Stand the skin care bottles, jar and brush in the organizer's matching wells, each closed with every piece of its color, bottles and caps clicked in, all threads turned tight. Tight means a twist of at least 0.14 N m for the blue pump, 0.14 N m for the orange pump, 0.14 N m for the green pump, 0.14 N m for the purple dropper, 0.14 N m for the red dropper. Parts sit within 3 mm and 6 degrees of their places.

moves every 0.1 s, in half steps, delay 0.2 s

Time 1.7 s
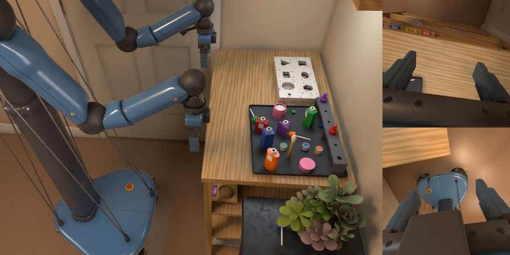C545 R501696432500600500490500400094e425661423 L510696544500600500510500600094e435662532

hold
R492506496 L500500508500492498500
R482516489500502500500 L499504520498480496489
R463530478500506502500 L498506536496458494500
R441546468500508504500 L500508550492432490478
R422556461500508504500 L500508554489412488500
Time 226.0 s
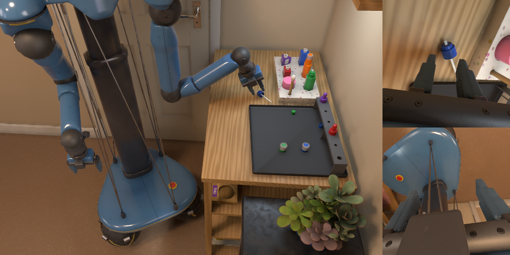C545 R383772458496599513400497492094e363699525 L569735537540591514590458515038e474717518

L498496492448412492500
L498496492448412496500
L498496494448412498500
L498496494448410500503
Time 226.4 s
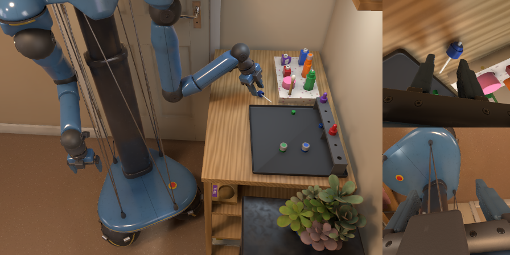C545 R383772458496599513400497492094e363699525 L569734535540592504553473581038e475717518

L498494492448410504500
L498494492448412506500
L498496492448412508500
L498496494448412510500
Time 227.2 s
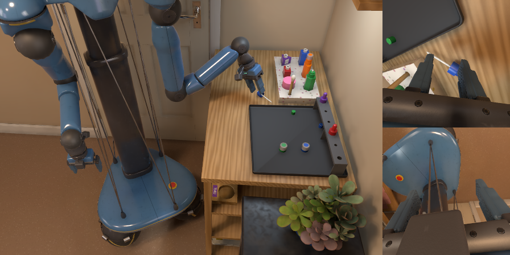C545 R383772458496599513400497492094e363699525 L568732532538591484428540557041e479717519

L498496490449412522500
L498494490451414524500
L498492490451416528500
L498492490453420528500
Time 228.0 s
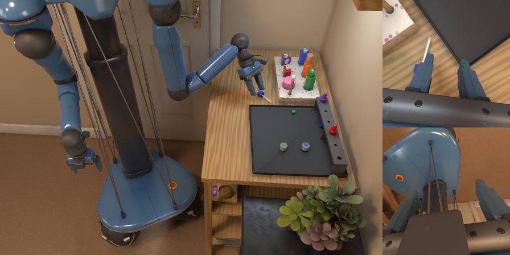C545 R383772458496599513400497492094e363699525 L567729528536587466429502429041e481717521

L500498500
hold
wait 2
R500494500 L500496500
R500482500e500484500 L500484500e502484500
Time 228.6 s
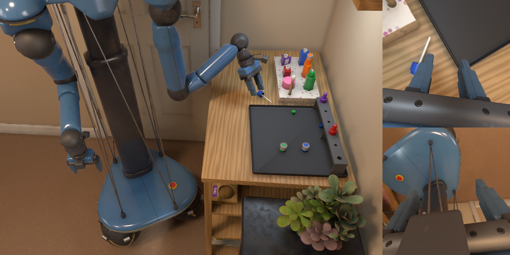C545 R383772458496599513400497492094e363699525 L567729528536587466431500427041e481717521

R500468500e502466500 L500466500e502466500
R500456500e502458500 L500454500e502458502
R500450500e500458502 L500450500e506458502
R500454500e500460502 L500454500e504460502
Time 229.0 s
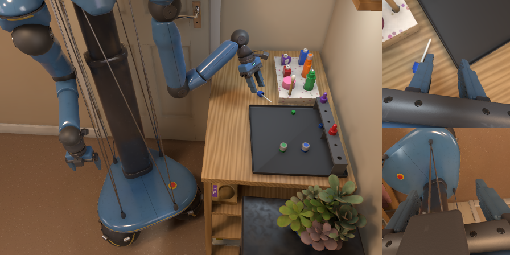C545 R383767458496599513400497492094e363696525 L567724528536587466431500428041e481713521

R500460500e500460500 L500460500e500460500
R500462500e500460500 L500462500e500460500
R500464500e500460500 L500464500e498460500
R500474500e502462498 L500474500e494460498
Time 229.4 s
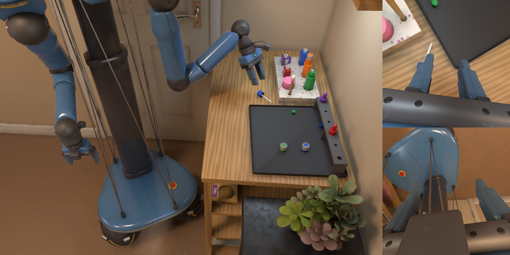C545 R383756458496599513400497492094e363684525 L567713528536587466431500427041e482702521

hold
hold
R500498500
hold
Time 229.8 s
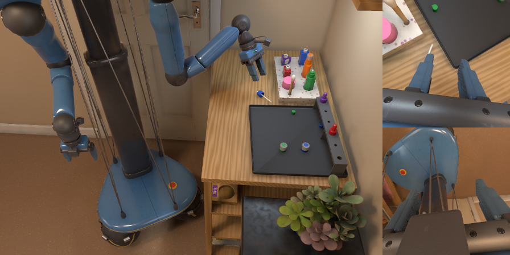C545 R383753458496599514400497492094e363679525 L567710528536587466431500428041e481696521

L500498500
B499500500
B494503500
B485509500
B476514500
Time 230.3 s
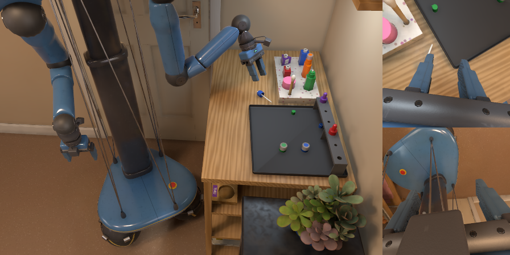C545 R383752458496599514400497492094e363679526 L567709528536587466431500428041e481697522

B468518500
B463521500
L500500506498500500500 B461523500
B463522500
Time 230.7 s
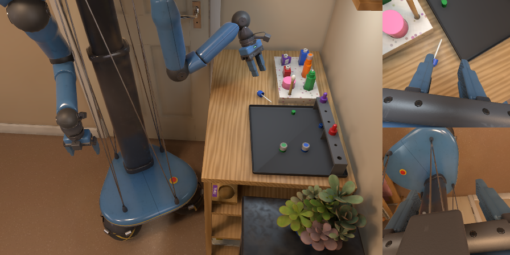C545 R384752471496599514400497492094e364679541 L568709541536587466431501427041e482697537

B467519500
B474515499
B482510499
B491505500
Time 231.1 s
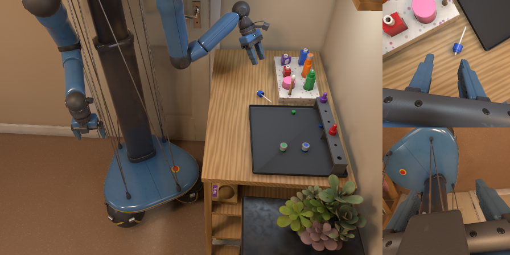C545 R386752490496599513400497493094e366679559 L570710560536586465431500427041e484697554

hold
hold
hold
hold
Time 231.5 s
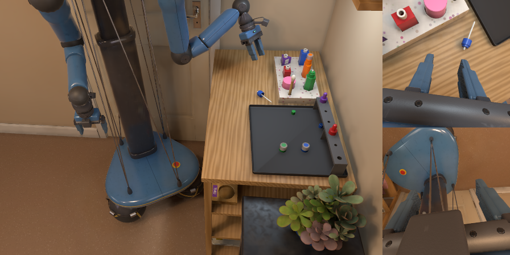C545 R386752495496599513400497493094e366679562 L570710564536586465431500428041e484697557

hold
hold
hold
hold
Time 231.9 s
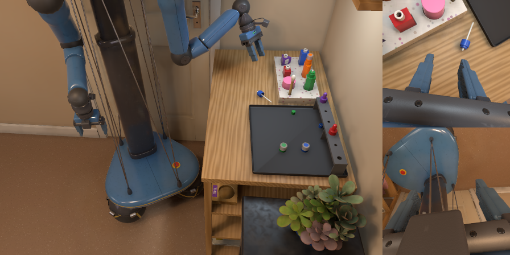C545 R386752494496599513400497493094e366679561 L570710563536587466431500428041e484697556

hold
L500502498
L499512488500502500500
L495528476500506500500
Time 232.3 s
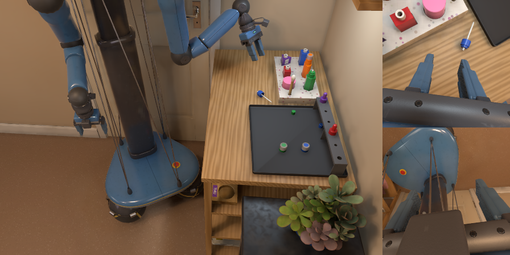C545 R386752494496599513400497493094e366679561 L570709564536587465431500428041e484697557

L492550456500514502500
L493568438502522502500
L497578432502524500500
L501578438500522500500
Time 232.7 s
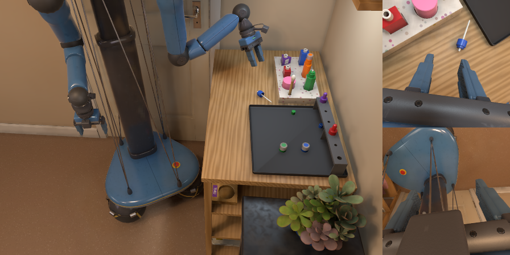C545 R386752494496599513400497493094e366679561 L569716558534587463427500432041e480697555

L504560458500514500500
L509538478
L506518492
L502504498
